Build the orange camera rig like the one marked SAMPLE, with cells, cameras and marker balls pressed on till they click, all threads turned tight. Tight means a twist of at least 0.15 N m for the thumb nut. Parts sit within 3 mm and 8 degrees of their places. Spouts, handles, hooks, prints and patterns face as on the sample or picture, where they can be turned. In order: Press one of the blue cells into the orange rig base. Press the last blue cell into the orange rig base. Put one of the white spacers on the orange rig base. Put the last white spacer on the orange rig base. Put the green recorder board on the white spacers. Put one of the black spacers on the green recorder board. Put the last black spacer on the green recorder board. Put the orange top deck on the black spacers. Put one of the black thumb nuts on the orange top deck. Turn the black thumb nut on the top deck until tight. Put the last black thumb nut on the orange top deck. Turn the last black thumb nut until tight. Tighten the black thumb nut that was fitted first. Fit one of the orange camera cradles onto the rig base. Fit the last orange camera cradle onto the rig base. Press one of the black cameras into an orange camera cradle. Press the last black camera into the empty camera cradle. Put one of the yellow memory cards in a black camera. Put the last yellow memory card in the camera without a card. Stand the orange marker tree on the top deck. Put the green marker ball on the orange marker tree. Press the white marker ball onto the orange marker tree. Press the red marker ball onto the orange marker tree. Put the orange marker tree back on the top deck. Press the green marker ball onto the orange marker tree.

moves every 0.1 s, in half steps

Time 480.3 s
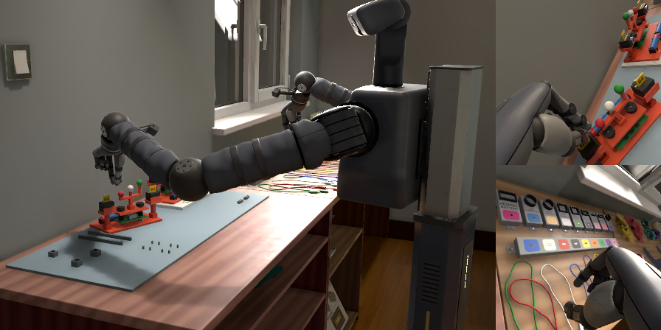C512 R538586789508600504461499592013t515527624i515566626m507544574r490540566l478539560e618566746 L411599656498598520543519412000t514460624i523452625m506451624r490459561l478460555e472577568

R506500503 L515500554500508500500 B500500519
R506500503 L515500552500508500500 B500500518
R506500501 L514498548500508500500 B500500517
R508500501 L512498546500508500500 B500500516
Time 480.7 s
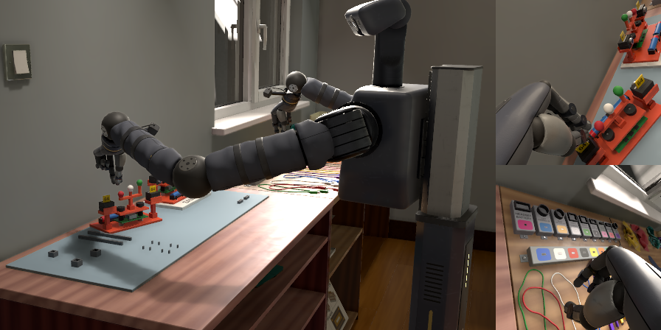C512 R530586786508600505457499590013t515527624i515566626m507544574r490540566l478539560e611565747 L411599657498598520542519411000t514460624i523452625m506451624r490459561l478460555e474576571

R508500503500502500500 L512500544500506500500 B500500515
R506500503 L513500542500506502500 B500500514
R506500503 L511500538500506502500 B500500513
R506500501 L509500536500506500500 B500500512
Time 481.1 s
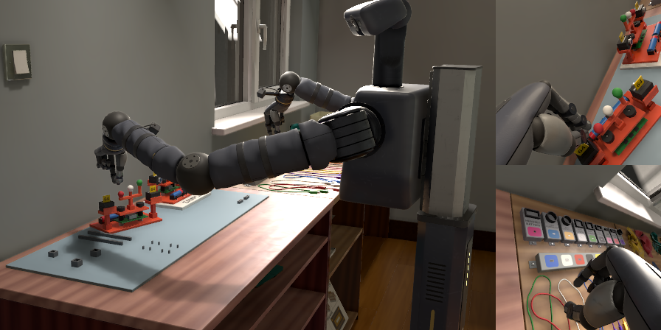C512 R524586784508600505454499589013t515527624i515566626m507544574r490540566l478539560e607565747 L411599659498598520542519411000t514460624i523452625m506451624r490459561l478460555e475575573

R506498501 L510500534500506500500 B500500510
R506498503500502500500 L510498532 B500500509
R508500503 L509498527500504500500 B500500508
R508500503 L507498523 B500500507
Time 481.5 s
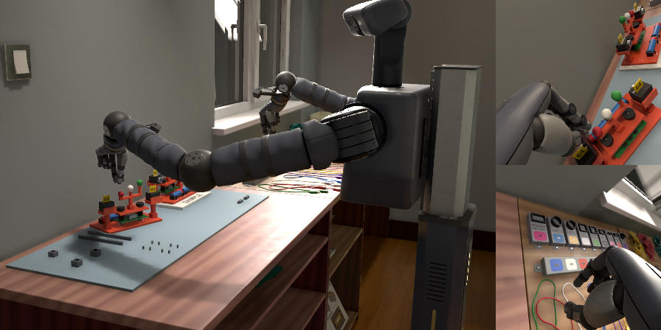C512 R520586782508600505452499588013t515527624i515566626m507544574r490540566l478539560e604565748 L412599660498598520541519411000t514460624i523452625m506451624r490459561l478460555e476574575

R508500503 L506500519502504500500 B500500505
R508498503500502500500 L506500517 B500500504
R508498503 L504500515500502500500 B500500503
R506500503 L503500510
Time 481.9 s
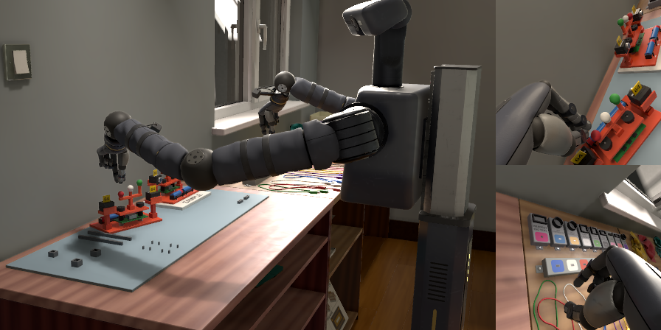C512 R519586781508600505452499587013t515527624i515566626m507544574r490540566l478539560e603565748 L412599662499598520540519410000t514460624i523452625m506451624r490459561l478460555e477573577

R506500503 L503500508500502500500
R508500503500502500500 L503498508
L501498506
R504500501
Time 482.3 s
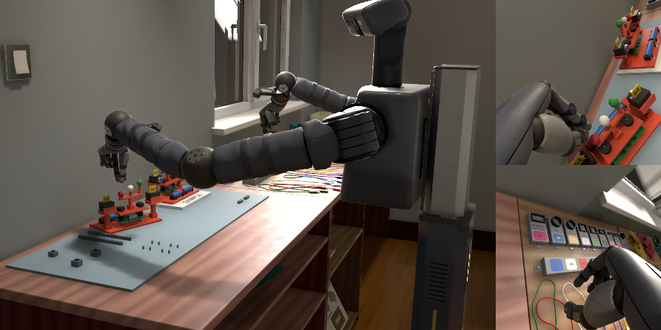C512 R520586782507600505452499588013t515527624i515566626m507544574r490540566l478539560e604565748 L413599663499598520539519410000t514460624i523452625m506451624r490459561l478460555e477573578

hold
hold
hold
Rt500499500i500502500m500500501
Rt500491502i500511502m499501512
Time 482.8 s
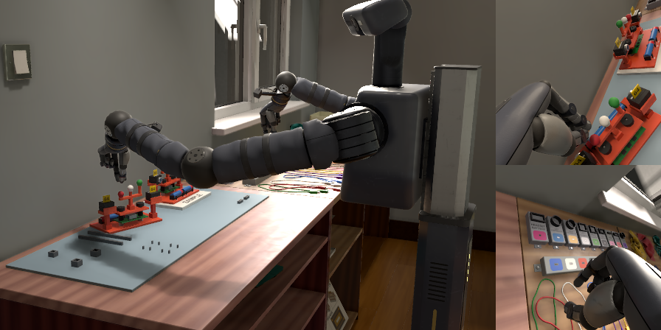C512 R520586782508600505452499588014t515527625i515567626m507544575r490540566l478539560e604565748 L412599663499598520539519410000t514460624i523452625m506451624r490459561l478460555e477573578

Rt500477502i502524502m498513534
Rt500467499i506532499m498538546
Rt500469497i506527497m498557538
Ri507517497m502544519
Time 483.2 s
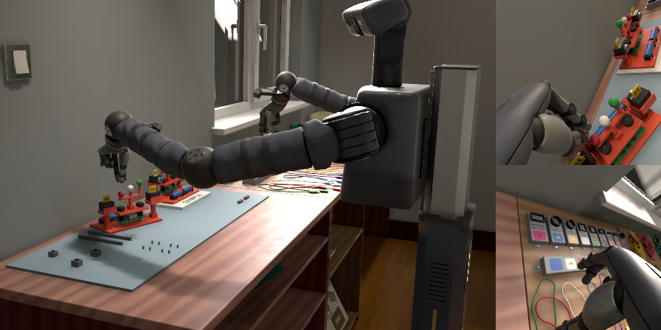C512 R520586782508600505452499588087t515493624i521601626m504587625r490540566l478539560e604565748 L412599663499598520539519410000t514460624i523452625m506451624r490459561l478460555e477573578

Rm502527502
Rm502512499
hold
hold
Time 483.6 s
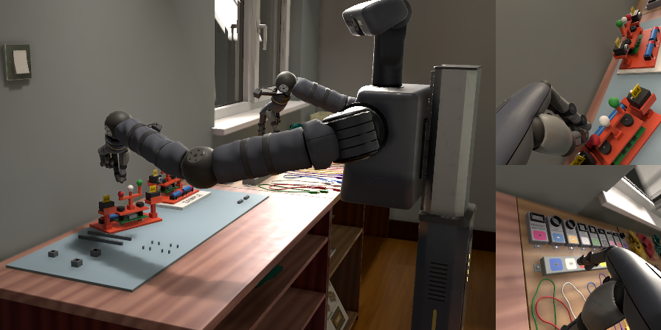C512 R520586782508600505452499588096t515488623i524604625m506606625r490540566l478539560e604565748 L412599663499598520539519410000t514460624i523452625m506451624r490459561l478460555e477573578

R493500491500496500500t500509502i500495501m500495500
R484500480500492500500i500495501m500495500 Lt500498500i502493502m501498500r500500502l501500501
R470500464502488502500t500508501i500496500m500495500 Lt500502500i501494500m501495500r500502503l501501503
R458502450501482504500t500504500i500501499m500495500 Lt500503501i502490502m500493501r500502504l501501504
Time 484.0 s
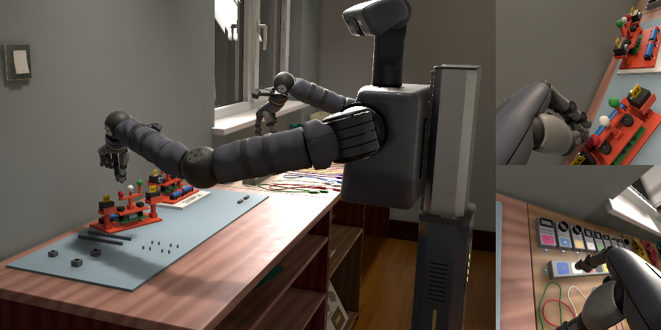C512 R517586778507600506448498585087t515496625i523596627m506601625r490540566l478539560e603565748 L413599663499598520539519410000t515460624i524449626m506449624r490459562l479461556e477573578

R444502434501476504500t500503500i500503498m500495500 Lt500504500i500491501m500495501r500501503
R435502425502470502500t500504500i500504498m500495500 Lt500502500i500496500
R430502418501468504500t500504500i500509498m500495500 Lt501500500i499501499r500499501
R428504416501468504500t500504500m500495500
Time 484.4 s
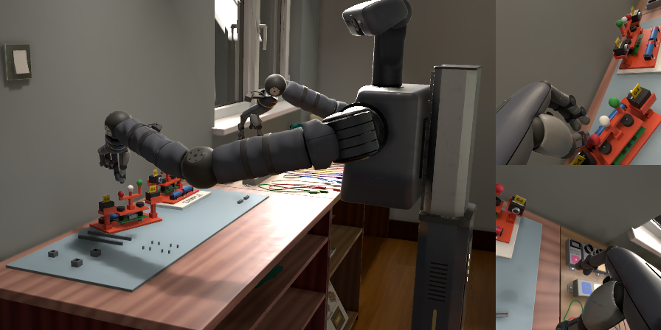C512 R502587761502600508430495571080t515501625i523598627m506594625r490540566l478539560e595568746 L412599663499598520539519410004t515463624i524443626m506444625r490460565l479461559e477573578

R428504416501468504500t500503500m500495500e451510490
R428502416501468506500t500503500m500495500
R430500416499468506500t500503500m500495500
R430504416499468506500t500503500m500495500
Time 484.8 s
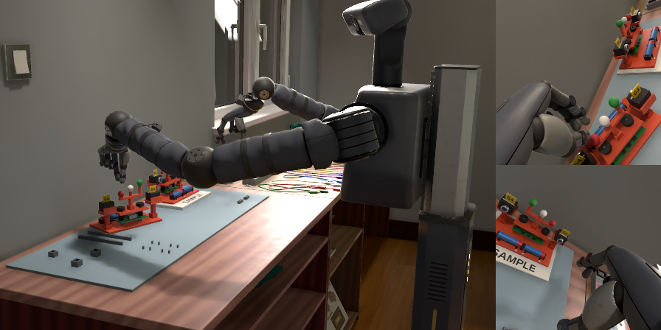C512 R488587745497600509417493555076t515504625i523602626m506589625r490540566l478539560e583571744 L413599663499598520539519410004t515462624i524444626m506444625r490460566l479461559e477572578

R428504418499468506500t500503500m500495500
R428502418499468506500t500503500m500495500
R430502418499468504500t500503500m500495500
R430502418499468506500t500503500m500495500
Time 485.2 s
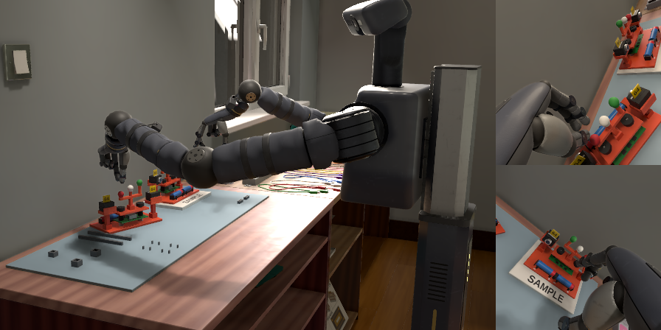C512 R471588725491599507405490531069t515508625i523602626m506582625r490540566l478539560e570573738 L412599663499598520539519410003t515462624i524444626m506444625r490460566l479461559e477572578

R430504418499468506500t500503500m500495500e443500470 L500502500500498500500
R430504418499468506500t500503500m500495500 L500504500500494500500
R430502418497468506500t500503500m500495500 L500506498500492500500
R428502416497468506500t500503500m500495500 L500506498500494500500
